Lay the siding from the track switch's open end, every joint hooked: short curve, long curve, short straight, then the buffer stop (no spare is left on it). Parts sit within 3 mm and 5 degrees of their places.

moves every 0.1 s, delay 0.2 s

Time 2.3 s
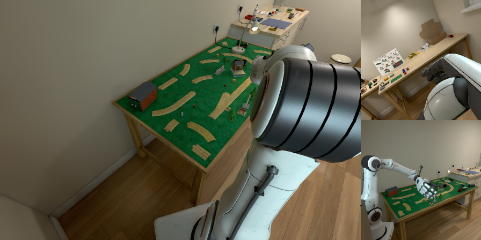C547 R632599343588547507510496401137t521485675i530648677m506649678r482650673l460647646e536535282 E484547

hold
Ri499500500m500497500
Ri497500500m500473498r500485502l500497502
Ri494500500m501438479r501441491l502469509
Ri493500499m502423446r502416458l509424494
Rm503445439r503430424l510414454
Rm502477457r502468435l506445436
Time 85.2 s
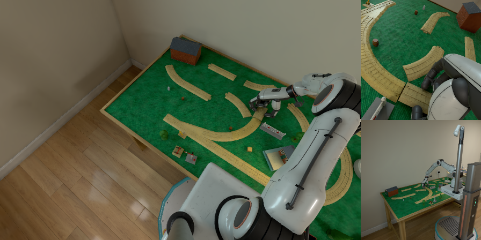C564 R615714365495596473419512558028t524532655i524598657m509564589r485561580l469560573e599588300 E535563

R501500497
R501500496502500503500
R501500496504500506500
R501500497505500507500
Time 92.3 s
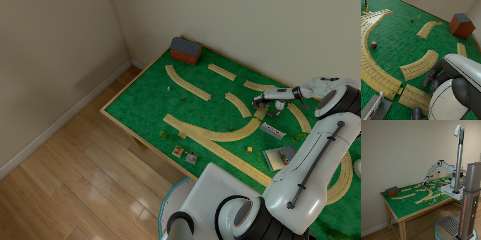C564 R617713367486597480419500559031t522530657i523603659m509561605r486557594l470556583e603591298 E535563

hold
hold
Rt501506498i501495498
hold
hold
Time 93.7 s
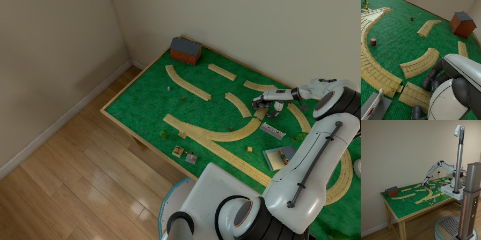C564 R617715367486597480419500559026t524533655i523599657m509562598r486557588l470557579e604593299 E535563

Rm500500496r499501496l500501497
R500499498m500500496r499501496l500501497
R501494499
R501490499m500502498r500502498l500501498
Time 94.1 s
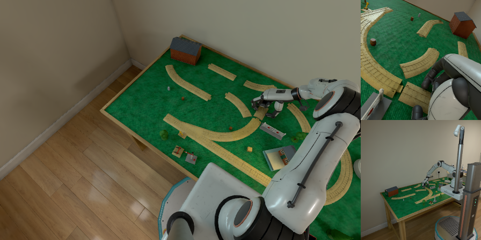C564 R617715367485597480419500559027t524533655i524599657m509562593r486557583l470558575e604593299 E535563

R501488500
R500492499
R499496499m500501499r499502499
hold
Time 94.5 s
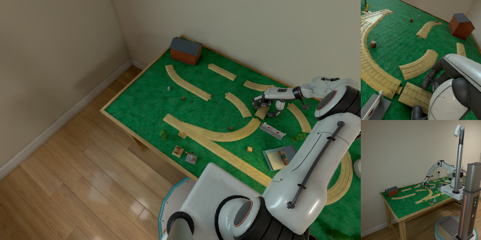C564 R618712367485597480419500559027t523533655i524599657m509563590r486559580l469560573e603591298 E535563

hold
hold
R498501499499499498500
R496503499498498496500
R495503498497498495500
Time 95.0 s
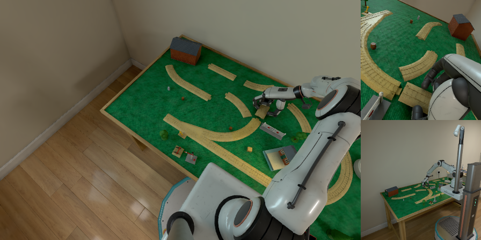C564 R617711367486597480419500559028t523533655i524599657m509564589r485561580l469560572e603591298 E535563

R495502496497499495500
R495502495497500495500
R496503496497500495500
R498502498498500497500
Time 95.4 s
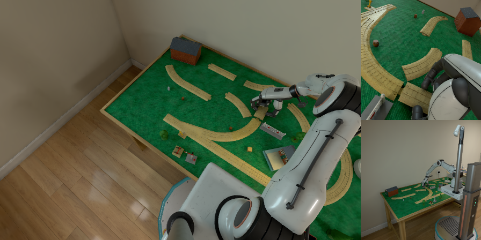C564 R616713366493597475418508557028t523533655i524599657m509564589r485561580l469560572e601589300 E535563

R499501498
R501500497
R501499497
R501499497502500502500
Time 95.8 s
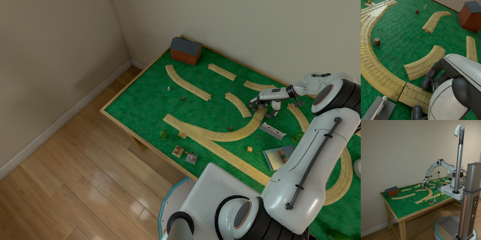C564 R615714365496596473419513557028t523533655i524599657m509564589r485561580l469560572e599587300 E535563

R501499497504500505500
R501500497505500507500
R500500498505500507500
R500500498503500505500
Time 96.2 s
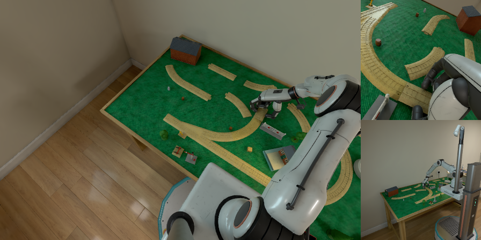C564 R615714364492597476418507557028t523533655i524599657m509564589r485561580l469560572e601588299 E535563

R499500498501500503500
R499501499
R499501499
hold
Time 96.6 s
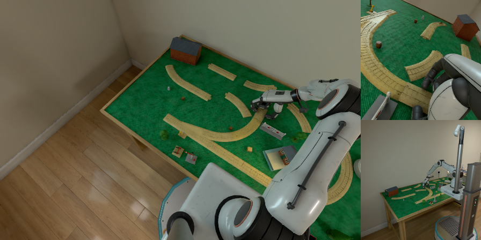C564 R615715364485597480418499557028t523533655i524599657m509564589r485561580l469560572e603590298 E535563

R499500499
R499501499
hold
R499501499500499500500
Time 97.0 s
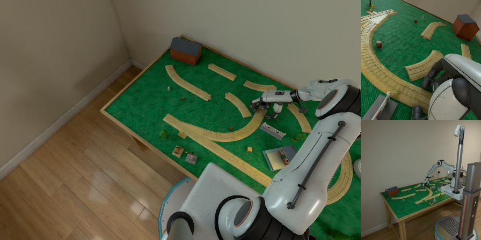C564 R615715364485597480418499557028t523533655i524599657m509564589r485561580l469560572e603590298 E535563

R499501499500498500500
R499501501
R499500502
hold
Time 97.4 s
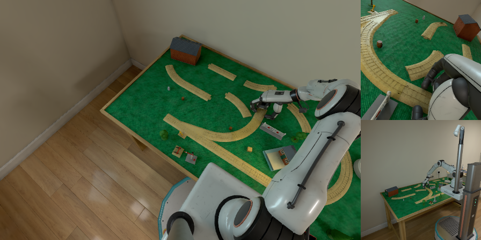C564 R615715364486597480417500556028t524533655i524599657m509564589r485561580l469560572e603591299 E535563

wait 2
Rt500505498i500495498
Rt501500500i500499500
Rt500499500i500501500
Rt500498500i500502500
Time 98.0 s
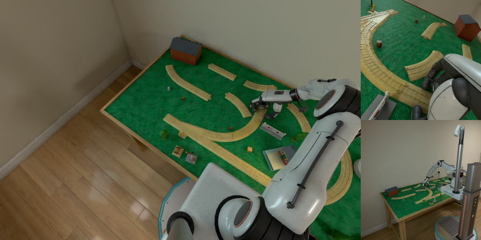C564 R615715365486597480417500556028t524532655i524599657m509564589r485561580l469560572e603591299 E535563

Rt499497501i500503500
Rt498496503i500504501
R500500499t497496504i499504502
Rt497495504
hold
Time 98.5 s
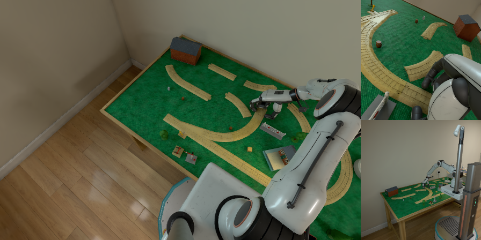C564 R615715365486597480417500556031t524531656i524602657m509564589r485561580l469560572e603591299 E535563

Rt496494503r501500500l499500500
Rt496493503
hold
Rt496492503
R501498498t496492503i500499500
R501490498t496491503r499500500l501500500
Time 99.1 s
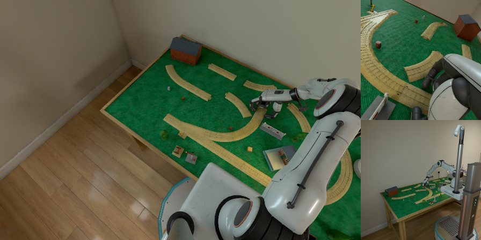C564 R615715365486597480417500556032t524531657i523603659m509564589r486561580l468560572e603591299 E535563

R497481499502498500500
R488474501504495498500t501502498m500499505r499499502l501500502
R475475502506491496500t503506497m500498510r500495505l502496505
R464480503508488495500t503507497m500497511r500497509l502495506
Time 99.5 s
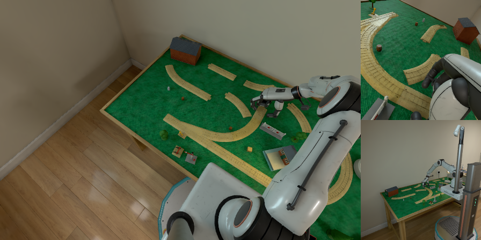C564 R613709365487597481416500554040t520522660i523603659m509564589r486561580l468560572e602587298 E535563

R457485504510487494500m500499510r500499505l501499505
R455488504511487494500m500500506r500500503l501500504
R455491504511486495500t500501500m500501504r500500503l501499504
R456493504512486496500l501498504
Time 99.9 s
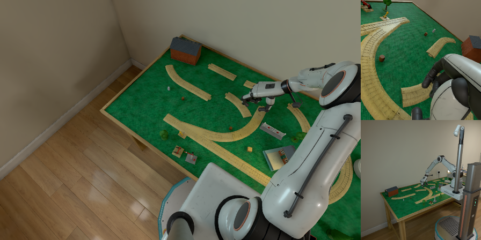C564 R598702367498600493408501539031t523530657i523603659m509561602r486557588l469556579e592572297 E535563

R456494504512487496500r500500503l500500503
R455494504512487497500r500500503
R455495504513487498500r500500503l500501502
R456495504513487498500
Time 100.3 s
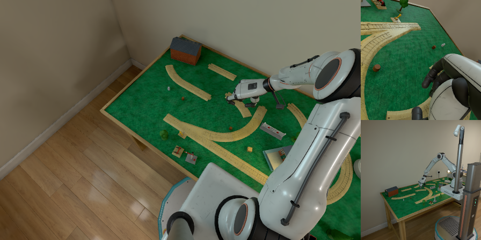C564 R579699371506599511402504519031t523531657i523603659m509562605r486557591l470555583e580561295 E535563

R456495503513486498500
R455495503513486499500
R454495500512486501500
R453494495510484501500
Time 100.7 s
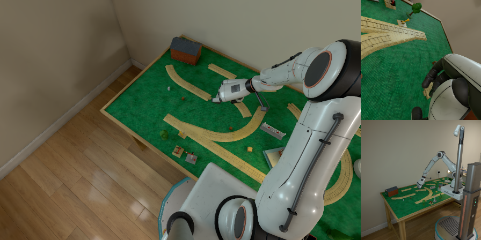C564 R560697374506595531400507500031t523531657i523603659m509562605r486557594l470556585e570555294 E535563

R454494487506483501500
R455493479502482502500
R459493471498482501500
R464494465493483500500
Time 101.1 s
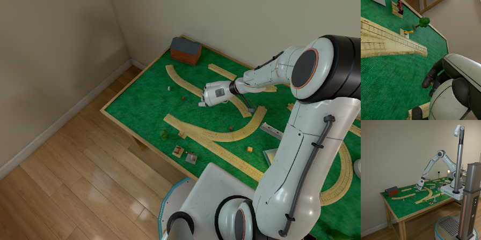C564 R539695371497590543403508477031t523531657i523603659m509562605r486557594l470556585e562551292 E535563

R470494463490485498500
R474495461488485497500
R475495459488485496500
R475496459488486495500
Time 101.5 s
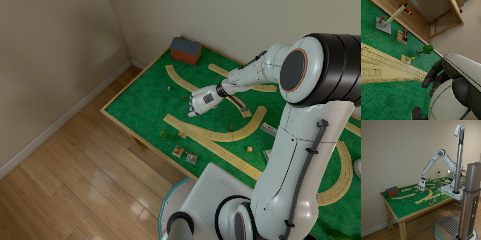C564 R524692356490594532412507453031t523531657i523603659m509562605r486557594l470556585e554548290 E535563

R475495459488486494500
R475495459488486493500
R476497460489486493500
R475499460489486492500
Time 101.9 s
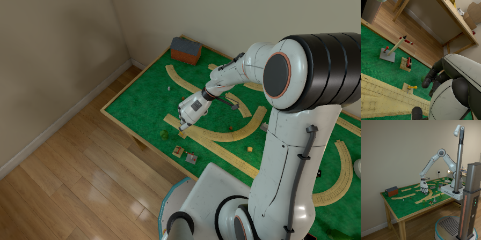C564 R513691338493599515425504434031t523531657i523603659m509562605r486557594l470556585e546546287 E535563

R475502460490486492500
R476506460491486491500
R479515464492487492500
R482526472494488494500
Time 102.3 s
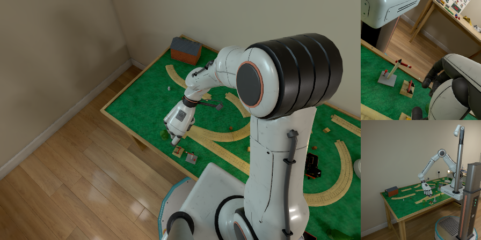C564 R502691320504600500441502419031t523531657i523603659m509562605r486557594l470556585e536546286 E535563

R488530481495491496500
R496525491
R500516498500499500500
R501507500
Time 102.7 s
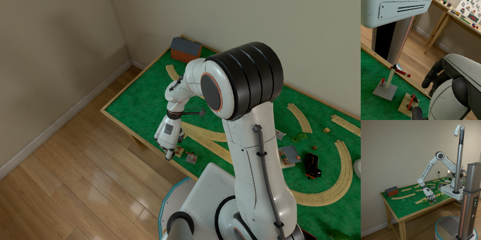C564 R496702308514599493455500411031t523531657i523603659m509562605r486557594l470556585e524554290 E535563

R501501500500500501500
hold
hold
R500499499
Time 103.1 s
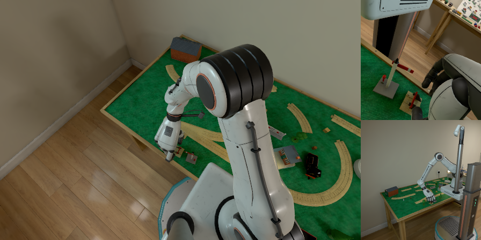C564 R496705308513599494456500410031t523531657i523603659m509562605r486557594l470556585e522556292 E535563

R501500499
R504508499500501500500
R506517499500503500500
R505519500
R503515500
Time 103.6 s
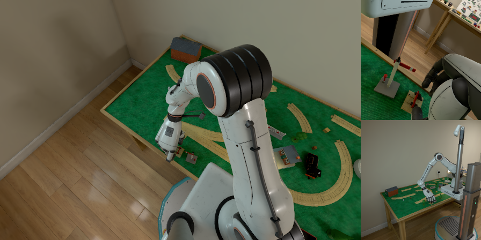C564 R497708308513599493454500411031t523531657i523603659m509562605r486557594l470556585e522557293 E535563

R501513499
R500511499
hold
R500504499
